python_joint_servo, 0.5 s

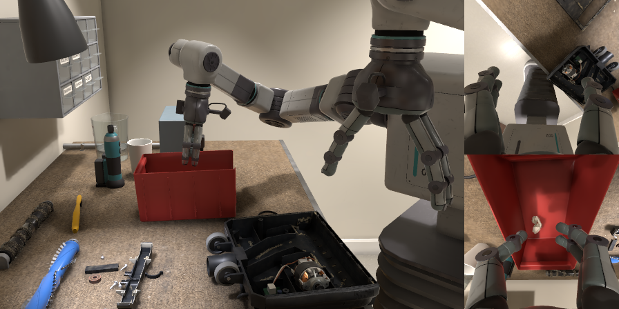R joints -44 61 80 117 -102 114 129, 308 -575 143, 8 -11 -99, 70 72 -2, 45, tips 0 -32 146, 12 30 146, -12 30 146. L joints 116 17 -80 79 -76 107 -24, 490 -13 281, 0 0 -100, 0 -100 0, 126, tips 0 75 145, 12 -74 147, -12 -74 147. Torso joints 233. Camera 1005 203 486, -70 -64 -31, -68 74 0
right.servo_j([-0.767, 1.067, 1.394, 2.041, -1.787, 1.984, 2.259])
right.gripper.move(0.045)
right.move_thumb(0.000, -0.032, 0.146)
right.move_index(0.012, 0.030, 0.146)
right.move_middle(-0.012, 0.030, 0.146)
left.servo_j([2.017, 0.293, -1.402, 1.382, -1.321, 1.869, -0.419])
left.gripper.move(0.126)
left.move_thumb(0.000, 0.075, 0.145)
left.move_index(0.012, -0.074, 0.147)
left.move_middle(-0.012, -0.074, 0.147)
torso.move(0.233)

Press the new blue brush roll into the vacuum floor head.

right.servo_j([-0.746, 1.278, 1.301, 1.980, -1.730, 1.966, 2.429])
right.move_thumb(0.000, -0.032, 0.145)
right.move_index(0.012, 0.031, 0.147)
right.move_middle(-0.012, 0.031, 0.146)
left.servo_j([2.016, 0.294, -1.402, 1.381, -1.322, 1.868, -0.421])
